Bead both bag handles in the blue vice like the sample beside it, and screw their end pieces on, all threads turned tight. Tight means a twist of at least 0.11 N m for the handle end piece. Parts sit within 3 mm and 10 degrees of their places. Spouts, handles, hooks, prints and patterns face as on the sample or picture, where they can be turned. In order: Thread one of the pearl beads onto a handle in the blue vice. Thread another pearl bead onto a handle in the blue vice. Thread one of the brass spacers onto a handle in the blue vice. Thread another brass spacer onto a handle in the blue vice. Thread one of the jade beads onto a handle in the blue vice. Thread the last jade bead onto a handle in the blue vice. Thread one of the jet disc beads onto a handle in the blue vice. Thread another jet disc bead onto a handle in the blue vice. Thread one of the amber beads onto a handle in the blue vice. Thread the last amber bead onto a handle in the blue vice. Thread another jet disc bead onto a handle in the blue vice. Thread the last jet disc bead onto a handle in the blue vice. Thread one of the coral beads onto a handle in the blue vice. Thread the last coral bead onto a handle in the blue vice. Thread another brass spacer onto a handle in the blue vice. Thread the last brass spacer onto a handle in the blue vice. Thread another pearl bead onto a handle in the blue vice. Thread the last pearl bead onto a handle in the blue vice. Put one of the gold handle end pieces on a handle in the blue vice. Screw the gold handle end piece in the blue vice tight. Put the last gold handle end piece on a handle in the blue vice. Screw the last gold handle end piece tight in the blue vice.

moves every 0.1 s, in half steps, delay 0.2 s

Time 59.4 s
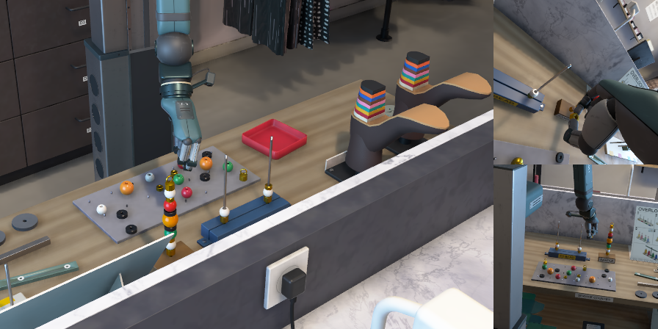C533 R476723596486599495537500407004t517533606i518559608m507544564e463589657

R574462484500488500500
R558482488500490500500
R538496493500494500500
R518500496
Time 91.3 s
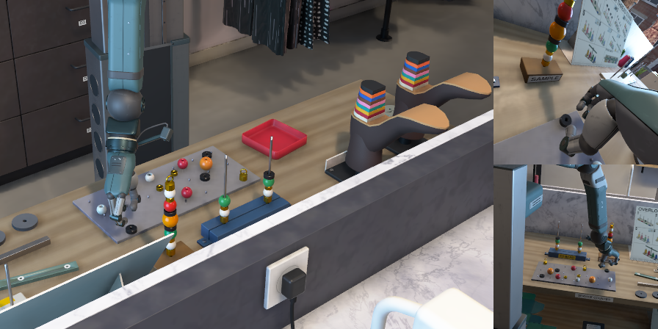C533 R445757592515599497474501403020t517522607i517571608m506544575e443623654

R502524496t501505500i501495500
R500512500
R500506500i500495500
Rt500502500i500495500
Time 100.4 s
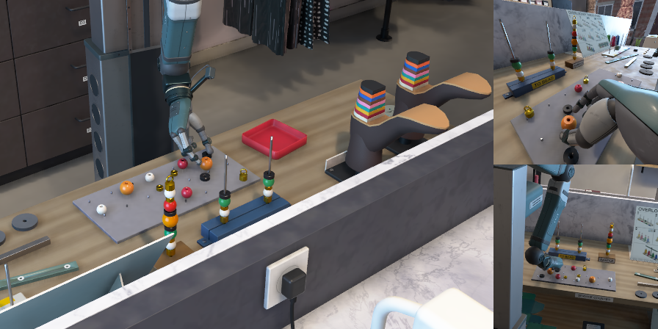C533 R480756654558576472456500410022t515521624i516573625m506544574e469637660

Rt500503500
Ri499497500
Rt499503500i499497500
R500498500t500499500i500499500
R500490500t500503499i501496499
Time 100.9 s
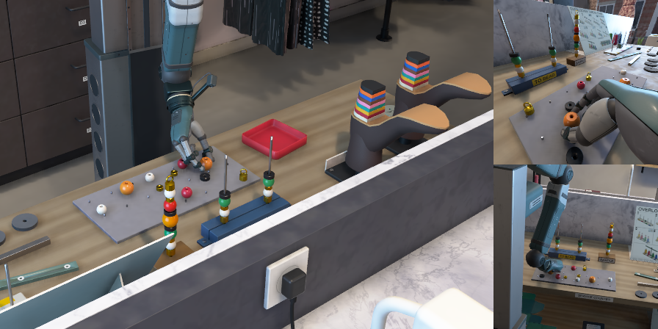C533 R481759653558576472457500410016t516525624i515568625m506544574e469640661

R502476500t501508498i502492498m500500497
R506454492500498500500t501513497i501489497
R514434482m500500497
R525422471500494500500i501489497m500500497
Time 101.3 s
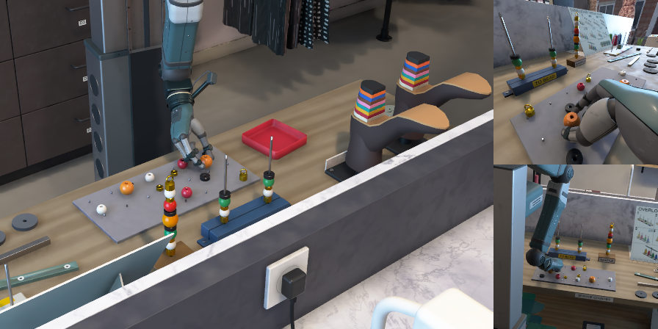C533 R481756653558576473457500410014t515526624i516567625m507544572e470635659

R533416461500494500500m500500497
R541416453500492500500m500500497
R545420451500492500500m500500497
R547424447500492500500
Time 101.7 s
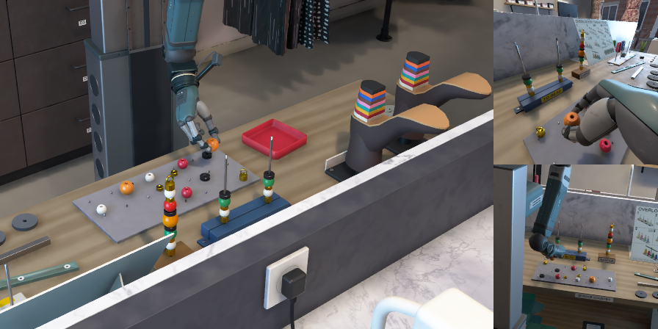C533 R486739646559577475460500408013t515527624i515566625m507544569e474615657

R550426445500492500500m500500497
R550430443500494500500
R552434439500494498500
R556438436500494498500m500501498
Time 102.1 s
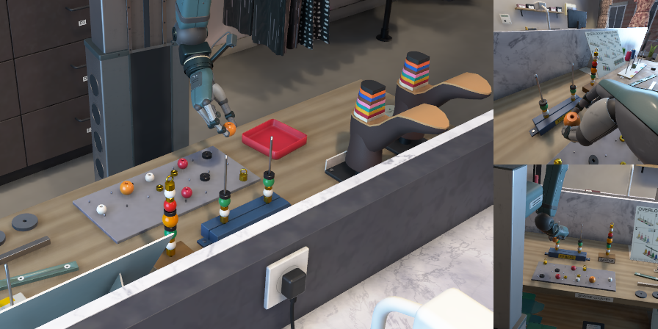C533 R497723635560577478466500406013t515527624i515566625m507544565e478595660

R558446434500492500500
R556462436
R550478443500494500500
R537492459
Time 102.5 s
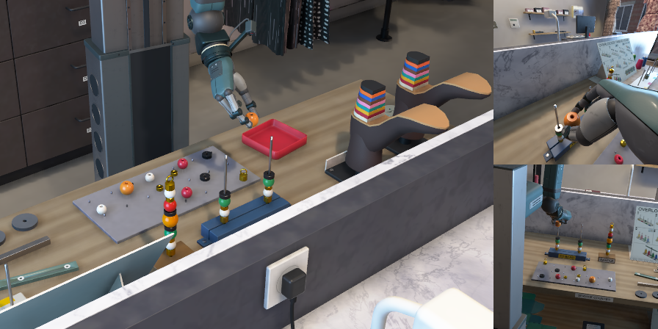C533 R509710621561577481470500405014t515527624i515566625m507545563e481584664

R523498473
hold
R502500496498500500500
hold
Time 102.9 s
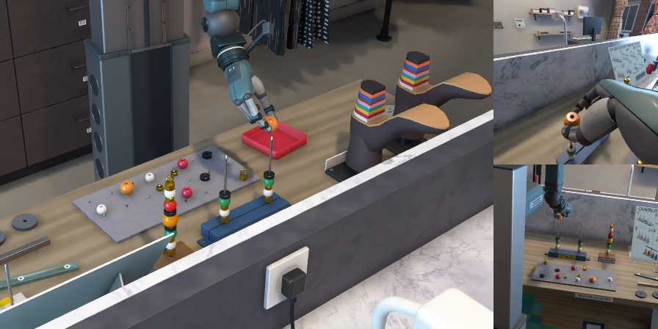C533 R516709613562577483472501404014t515527624i515566625m507545563e482584665

hold
R500508500500500500500
R502516500
R502522500
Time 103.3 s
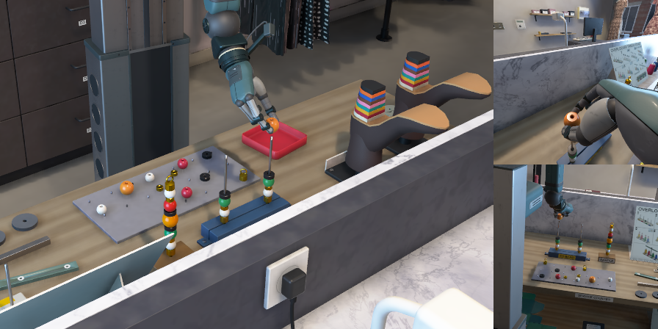C533 R516709613562576482473500404014t515527624i515566625m507545563e482584665

R500526500
R500542500
R500562500
R500578500
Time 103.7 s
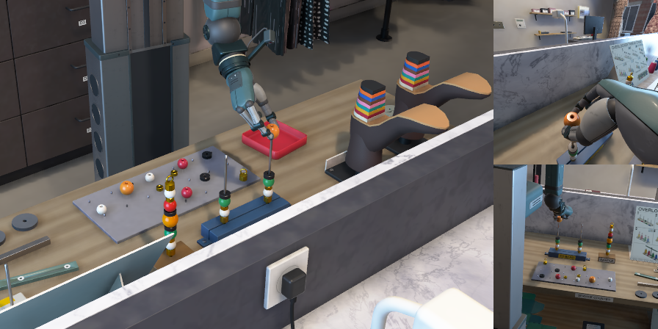C533 R516713613562576482473500404014t515527624i515566625m507545563e483588664

R498584500
R498568500
R498542500t501508498i501492498
R498520502t500503500i500497500
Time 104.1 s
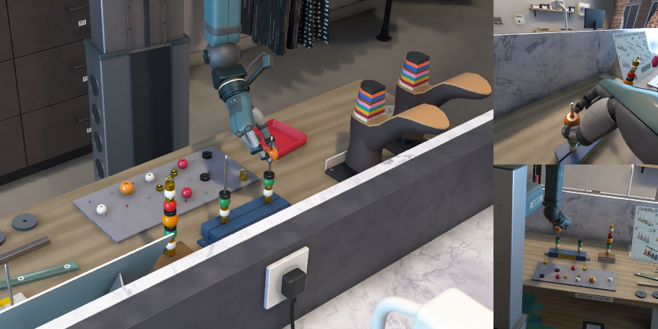C533 R516731613562576483473500404014t515527624i515567625m507545563e484606661

R498508500t500499500i500501500
Rt500497500i500503500
Rt500495500i500505500
Rt500494500i500506500m500499505
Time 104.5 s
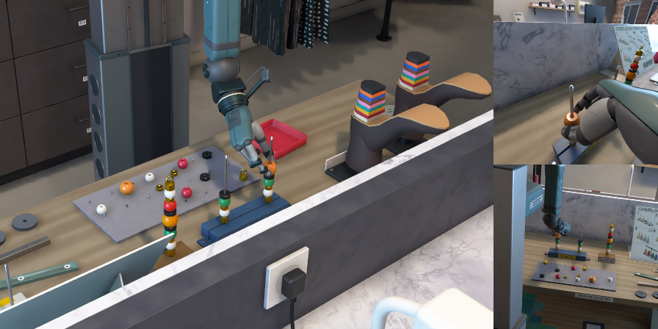C533 R516735613562576482473500404016t515526624i515568625m507545563e484609661

Ri500504500m500498507
Rm500498507
R494500502m500500506
R484502506500502500500m500501504
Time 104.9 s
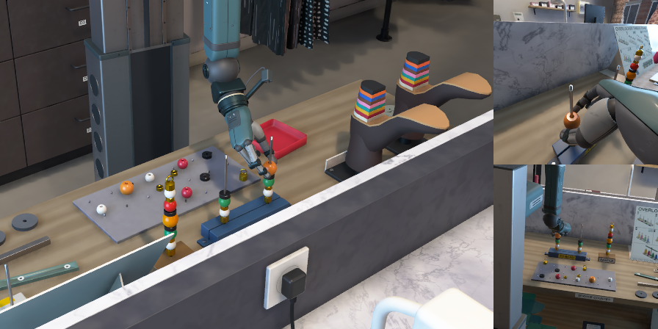C533 R516735613562576482473500404024t515520624i515574625m507543568e484609661

R464504511500506500500m500501503
R440508514500510502500
R419514520502512504500
R405516523502512506500
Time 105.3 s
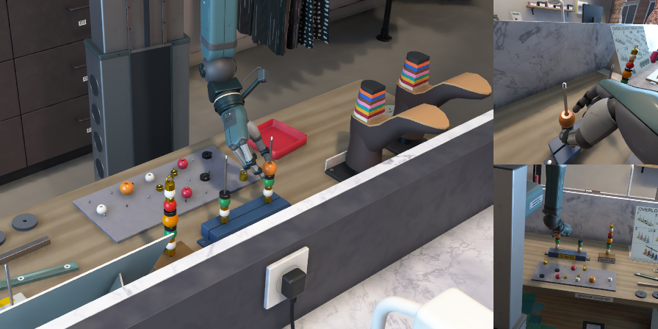C533 R511735614561577481470500405025t515519624i515574625m507543574e481609659

R399518525502514508500
R397518525504514510500
R397518525506514512500
R397518525506514512500
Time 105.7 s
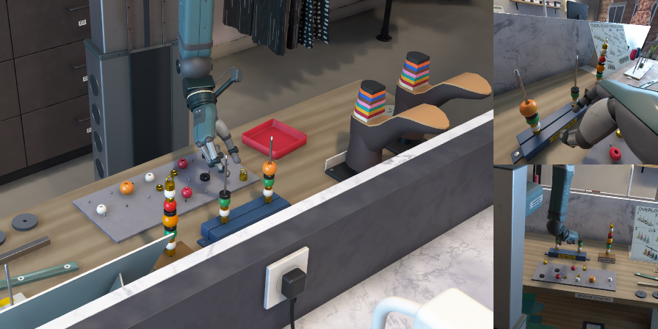C533 R490739619555580476461500408025t515519624i515574625m507543574e469611656

R397520523506514512500
R395520523506514512500
R395518523506516510500
R395518525508518510500
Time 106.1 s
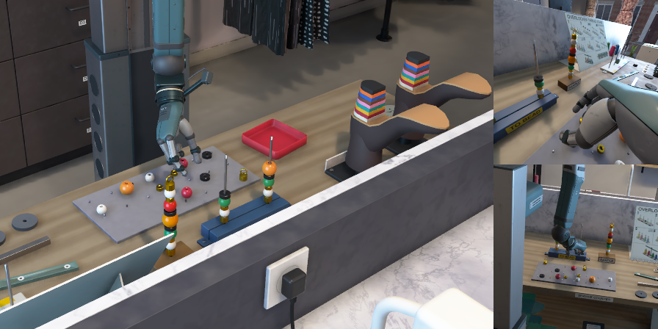C533 R469743624546585474452499412025t515519624i515574625m507543574e455613653

R401518523508518508500
R409516522506518506500
R427512518504514504500
R450508513502510504500
